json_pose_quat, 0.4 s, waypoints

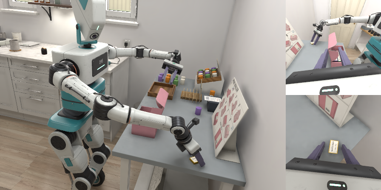R 732 -221 877, 44 35 -83, 63 -77 0, 73. L 512 155 1100, -7 -93 -37, -97 -2 24, 43. Base. Camera 623 -1055 1554, -19 89 -42, 97 24 7
{"right": {"position": [0.732, -0.221, 0.877], "rotation": [0.098, -0.900, -0.321, -0.277], "gripper": 0.073}, "left": {"position": [0.512, 0.155, 1.100], "rotation": [0.460, 0.635, -0.529, 0.326], "gripper": 0.043}, "base": [0.000, 0.000, 0.000]}

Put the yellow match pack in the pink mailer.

{"right": {"position": [0.732, -0.222, 0.877], "rotation": [0.098, -0.899, -0.324, -0.277], "gripper": 0.033}, "left": {"position": [0.512, 0.154, 1.100]}}
